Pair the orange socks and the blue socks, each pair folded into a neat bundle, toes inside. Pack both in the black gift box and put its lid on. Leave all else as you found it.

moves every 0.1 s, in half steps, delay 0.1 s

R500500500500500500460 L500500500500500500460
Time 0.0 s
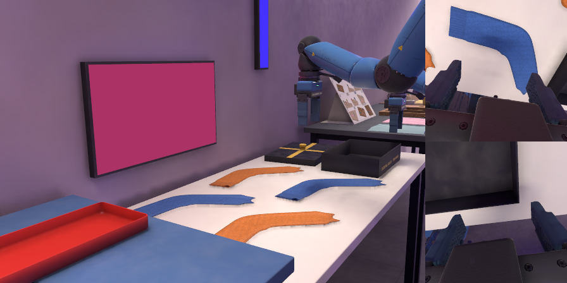C512 R684575649500600500556500583094e694525570 L577553566500600500556500583094e613513498

R483496477500504500460 L485500476502500500460
R457492440500510500460 L461500441505500503460
R441490415500514500460 L447502415507498506500
R436486410500516500465 L443502407507498506460
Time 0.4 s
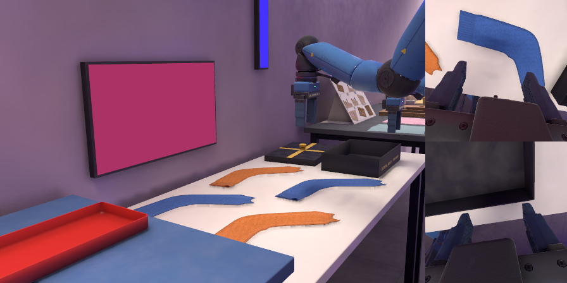C512 R678574641500600500560500580064e693526565 L571553559498600503556499583073e613516493

R436486410500516500500 L442502409505498505470
R437490412500514500500 L444504412
R437492414500514502500 L445504414501500504500
R437492414498516501500 L443502414500500506500
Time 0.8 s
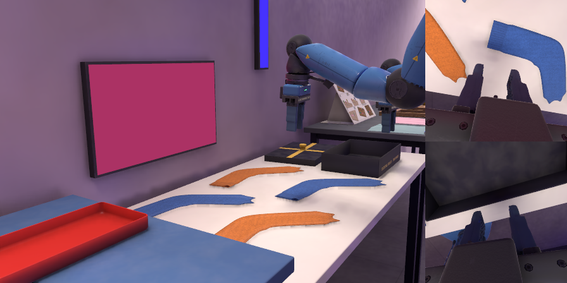C512 R663571621501600501569499573037e694529551 L558554538495600506555497584036e612521481

R437490414498516501500 L444502412499498504500
R437490412500514502500 L444502412
R435490412500514500500 L442504411498498501500
R435488412498516500500 L442502411
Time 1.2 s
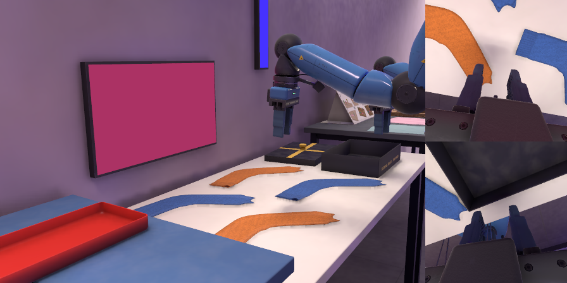C512 R650569603500600501577499564037e697530542 L546554519493600506554498584036e611523472

R435490414498516501500 L444502412496498499500
R437490414500516502500 L443502414495498497500
R437490414499514504500 L443502414495498497500
R435490414499514506500 L444502412494498499500
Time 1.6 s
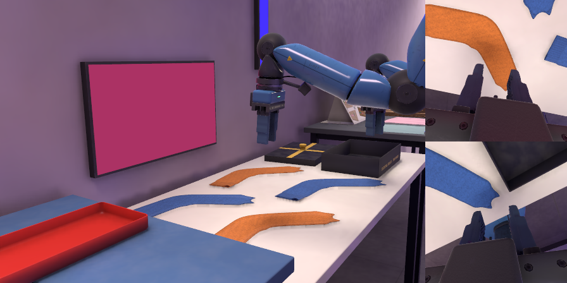C512 R636567584500600501584499555037e699530540 L533555500494600504553500585036e606522467

R434488411500516506500 L444502412495500497500
R434488411500516506500 L444502412496500493500
R434490411499514506500 L445502416498498493500
R433490413497514503500 L448502421
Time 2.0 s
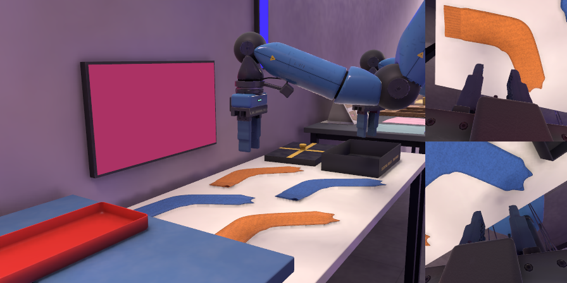C512 R621565565497600502589502545037e697530541 L520555481499600501553500585036e597519463

R433488413495516503500 L452500426499500498500
R435488412495516503500 L457500432498500500500
R435490412498516501500 L462500439
R434490411498516501500 L467502449500498500500
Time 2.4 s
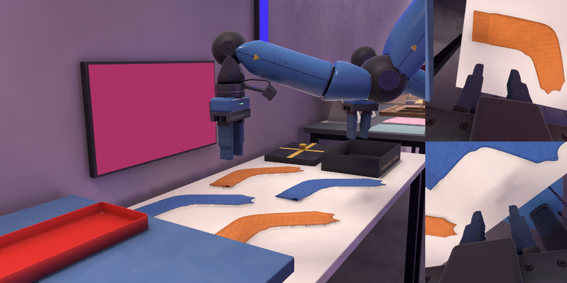C512 R607562546495600501594504534037e687529542 L509556465500600500552500585036e588515458

R434488411496514501500 L478500466500498500500
R435488414496514499500 L491500485
R435488414497514495500 L499498498
R437488414500516494500
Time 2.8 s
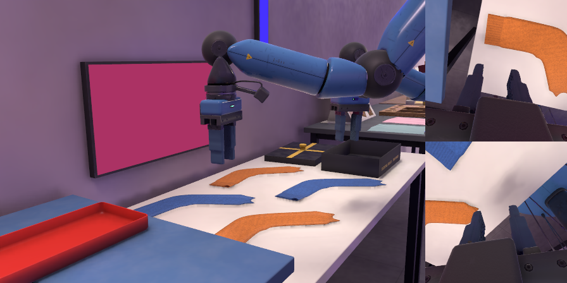C512 R593560527496600500597504523037e673526538 L505556459500600500551500586036e584512455

R438488417499516496500
R440488419499514498500
R445488424500512498500
R451490432500510500500
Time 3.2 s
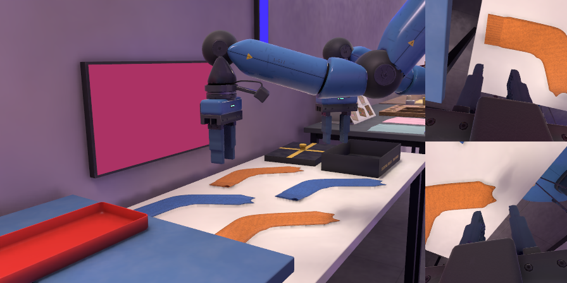C512 R579558509500600500599500512037e656519531 L505556459500600500551500586036e584512455

R457492440500510502500
R462492447498510501500
R474494465
R489496487500502500500
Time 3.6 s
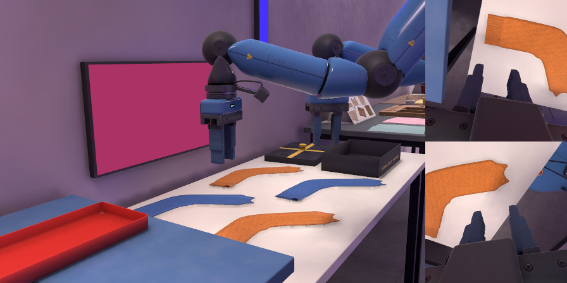C512 R570556496500600500600500505037e645511523 L505556459500600500551500586036e584512455

hold
hold
hold
hold
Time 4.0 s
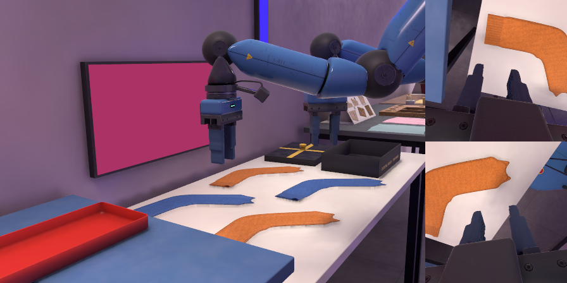C512 R570556496500600500600500504037e644509522 L505556459500600500551500586036e584512455

R500502500 L500502500
R500508500e502510500 L500508500e500508500
R500520500e502522500 L500520500e500522500
R500534500e502536500 L500532500e500536500
R500544500e502542500 L500544500e502542500
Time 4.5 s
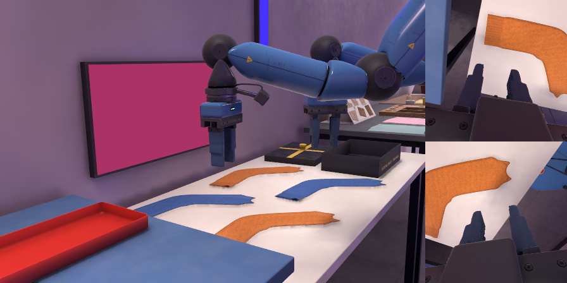C512 R570558496500600500600500504037e644512522 L505559459500600500551500586036e584514455

R500552500e502544500 L500554500e502544500
R500550500e502544500 L500552500e502544500
R500544500e502544500 L500542500e502544500
R500542498e502544500 L500540500e500542500
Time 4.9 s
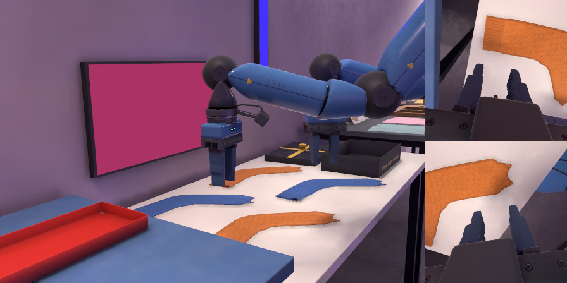C512 R569569496500600500600500504037e644521522 L505570459500600500551500586036e584524455

R500540498e502542500 L500540500e500542500
R502540500e502542500 L500538500e500542500
R500540500e502542500 L500538500e500542500
R500542500e502542500 L500542500e502542500
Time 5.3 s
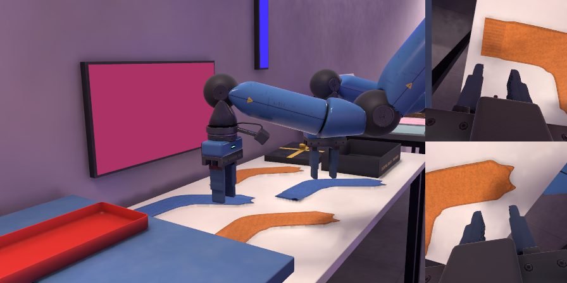C512 R570579496500600500600500504037e644530522 L505579459500600500551500586036e584533455

R500540500e502542500 L500542500e502542500
R500538500e502542500 L502538500e500542500
R500532500e500542500 L502530500e500542500
R500520500e500532500 L500520500e498532500
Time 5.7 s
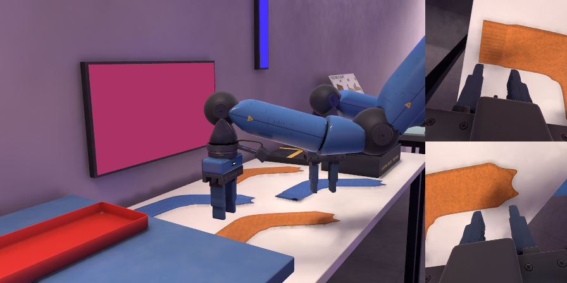C512 R569588496500600500600500504037e644540522 L505588459500600500551500586036e584542455

hold
hold
hold
hold
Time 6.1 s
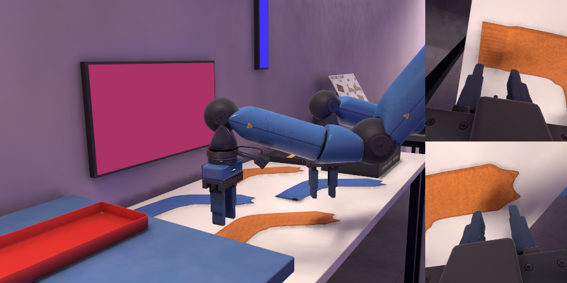C512 R569590496500600500600500504037e644544522 L505590459500600500551500586036e584546455

hold
R500522510 L491524502
R500544518 L483544504
R500550518500500502500 L483548504
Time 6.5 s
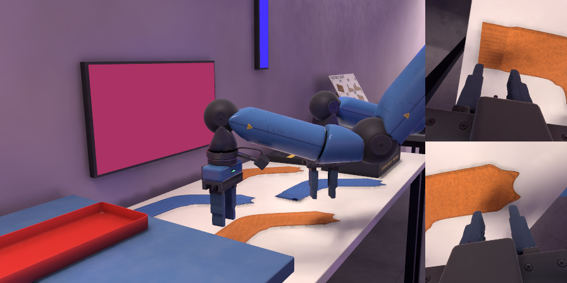C512 R569592496500600500600500504037e644544522 L505592459500600500551500586036e583546455

R501544513 L487542503
R502536507 L494534500
R501528502 L498528500
R500524500 L500524500
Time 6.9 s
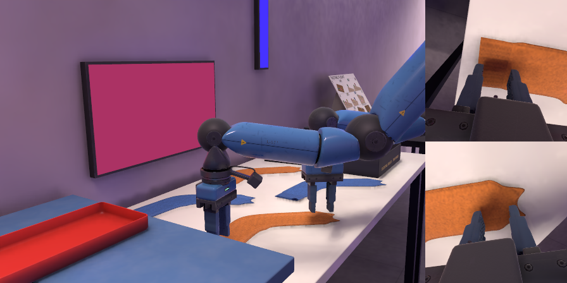C512 R569602499500600500600500504037e646546524 L502602460500600500551500586036e581545455

R500520500 L500520500
R500510500
hold
L502500500
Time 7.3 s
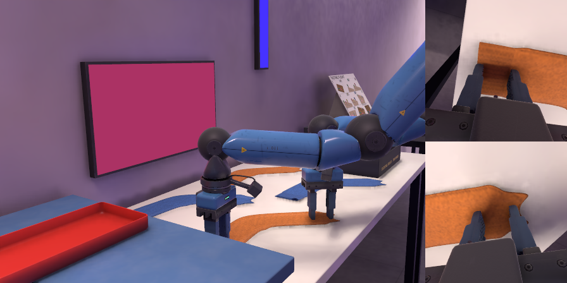C512 R569606499500600500600500504037e646546524 L502606460500600500551500586036e581544455

hold
L500502500
R500504500 L500504500
R500506500 L500504500
L500506500
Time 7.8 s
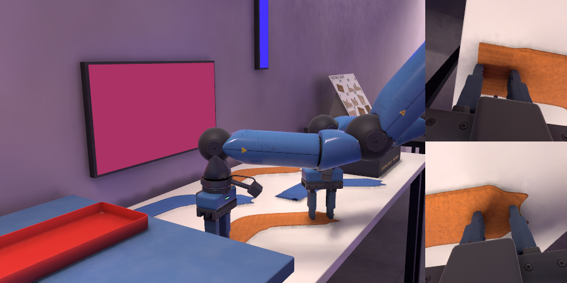C512 R569606499499600500600501504037e646546524 L502606460500600500551500586036e581545455

hold
hold
R494504500500500498490 L505506505500500500490
R486506499500500498490 L507506512500500500490
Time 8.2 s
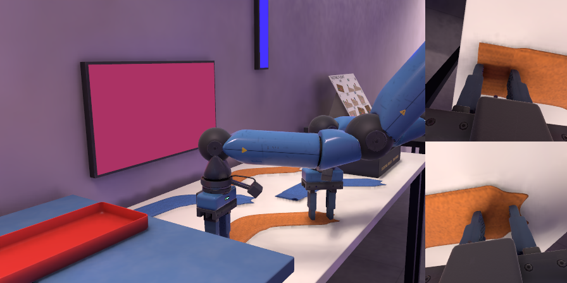C512 R569606499499600500600501504037e646546524 L502606460500600500551500586036e581544455

R482506500500500500490 L508506516500500500490
R482506500 L508506516500500498490
L508506510500500498490
R496506501 L503508505500500500490
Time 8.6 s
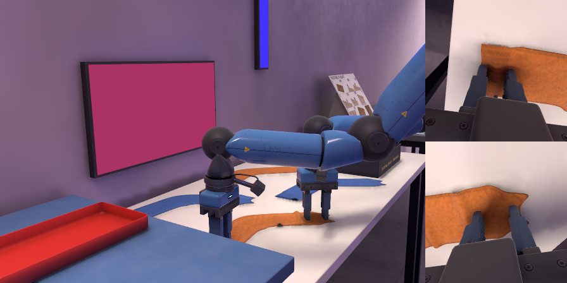C512 R566606499499600500600501504037e642543523 L503606463500600500551500586026e583546456

L502506500500500500490
L502506500500500498490
R500506500500500500490 L502508500500500498492
R500506500500500500490 L502506500500500498492
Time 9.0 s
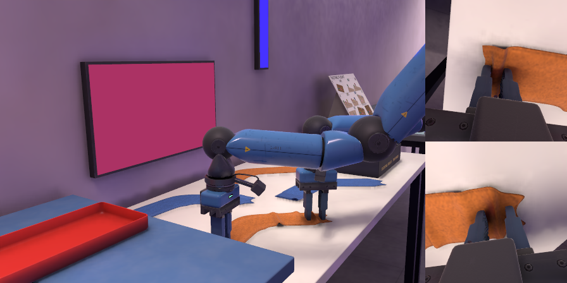C512 R565606499499600500600501504022e642542523 L503606463500600500551500586016e583546456

R502506500500500498490 L502506500500500500493
R502506500500500498491
R502506500500500498494
hold
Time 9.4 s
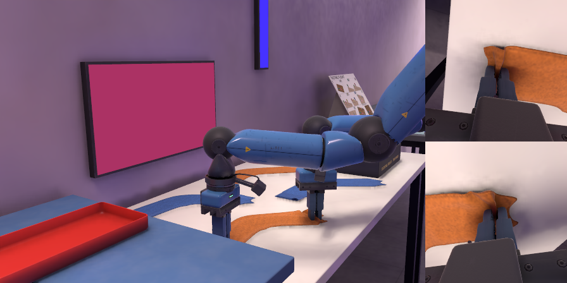C512 R565606499499600500600501504005e642542523 L504606463499600500551501586007e583546456

hold
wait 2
R503484511 L502484509
R505458522 L503460519
R506434533 L506436533500500500495
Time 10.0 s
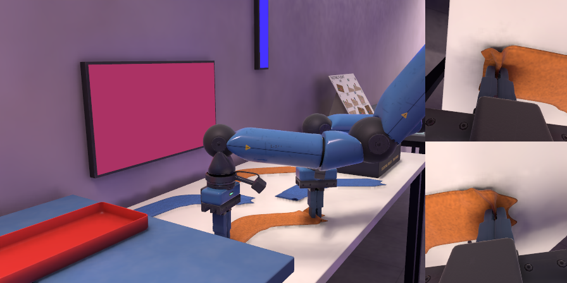C512 R566604500500600500600500504004e642543524 L504604465500600500551500586005e584546457

R510424544500500502500 L512422544
R516430562500500506500 L516426562501500502500
R517442579501500513500 L518440577503500505500
R519454589500500515500 L519454589504500507500
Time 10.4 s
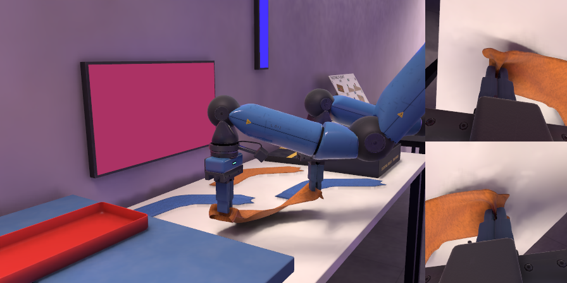C512 R568589512496600500600504504004e646546528 L507588476498600500551501586004e584546461

R521464596500500516500 L519462596506500510500
R521468598502500517500 L521468598506500510500
R521468598502500517500 L521468596506500510500
R521468598502500517500 L519466596504500509500
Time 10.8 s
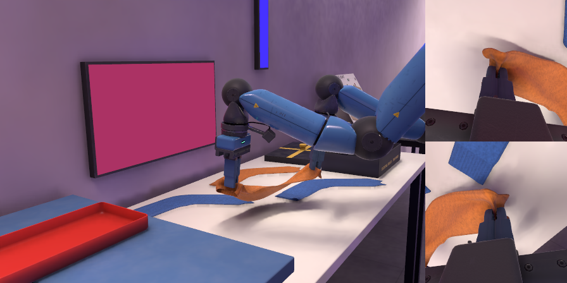C512 R573580532483599500598517505004e655553537 L511580497491599504551501586004e588547468

R521472590502500515500 L519468589504500509500
R511482554502500509500 L513480555
R504494517 L504494517
hold
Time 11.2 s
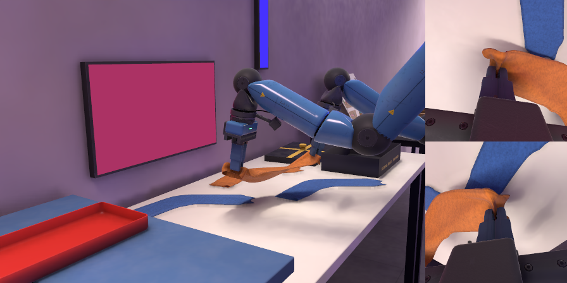C512 R577575548474597501596526505004e662557543 L515575512486599506551502586004e590547475

L497500497502500500500
hold
L502500500
L502500500
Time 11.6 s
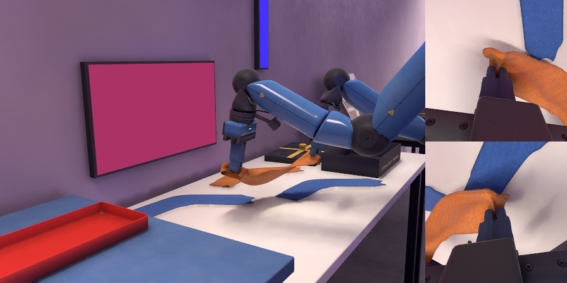C512 R576575547474597501597526505004e662557543 L514575511486599507551501586004e590547475

hold
B504500499
B510501498
B517501497
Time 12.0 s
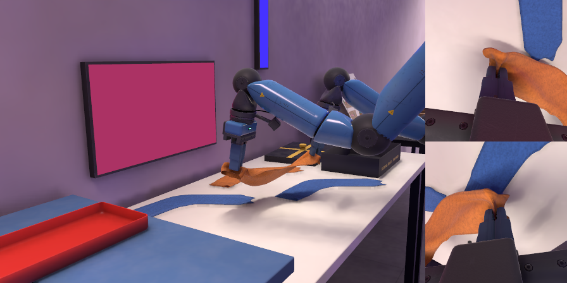C512 R576575548474597502597526505004e661557543 L514575512485599507551502586004e589547476

B522501495
B526501494
B529502494
B532502493
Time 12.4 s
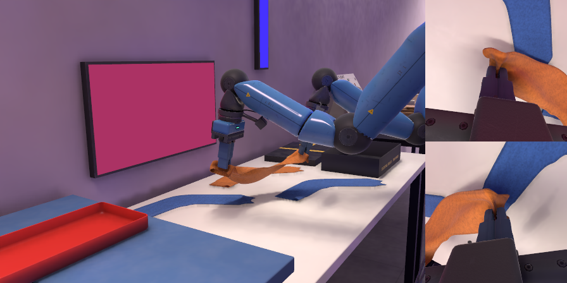C512 R568575555474597502597526503004e655557548 L505575520486599507552502585004e581547481

B533502493
B533502493
B531502493
B529501493
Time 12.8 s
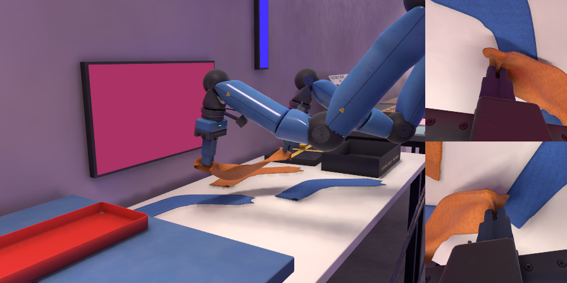C512 R557575565474597502597525501004e643557556 L494575531486599507554502584004e569547491

R502498500500500502500 B526501494
B522501496
R502498498 B516501497
B510501498
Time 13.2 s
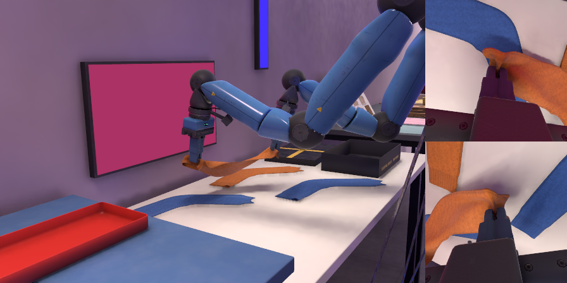C512 R549576573474597502597526500004e635557563 L485575540486599507556502583004e559547499

hold
hold
hold
hold
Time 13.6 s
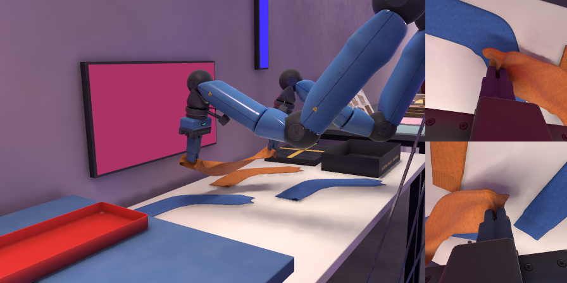C512 R548575574474596503597526499004e633557565 L484575541486599508556501583004e557547501

hold
hold
hold
hold
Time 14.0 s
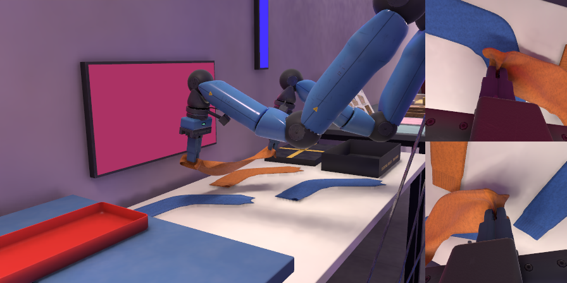C512 R548575574474596503597526499004e633557564 L484575542486599508556502583004e557547501

hold
hold
hold
R501500506 L501500506
